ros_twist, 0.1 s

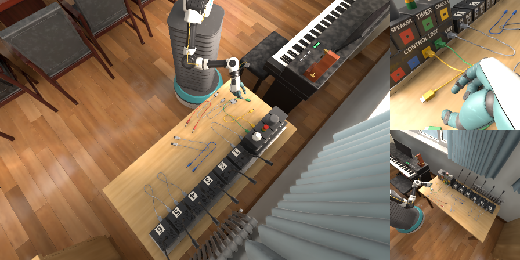R 451 -480 93, 69 -12 -71, -16 -99 1, 17, tips 15 24 125, 15 69 125, 6 43 74, -10 41 66, -21 39 59. Base. Camera 325 -1207 1199, -10 33 -94, 96 29 0

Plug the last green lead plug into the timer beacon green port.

twist: {linear: {x: -0.011, y: 0.024, z: -0.012}, angular: {x: 0.01, y: 0.00, z: 0.13}}
gripper: {position: 0.017}
thumb: {thumb_x: 0.000, thumb_y: 0.000, thumb_z: 0.000}
index: {index_x: 0.000, index_y: 0.000, index_z: 0.000}
middle: {middle_x: 0.000, middle_y: 0.000, middle_z: 0.000}
ring: {ring_x: 0.000, ring_y: 0.000, ring_z: 0.000}
little: {little_x: 0.000, little_y: 0.000, little_z: 0.000}
cmd_vel: {linear: {x: 0.000, y: 0.000}, angular: {z: 0.00}}
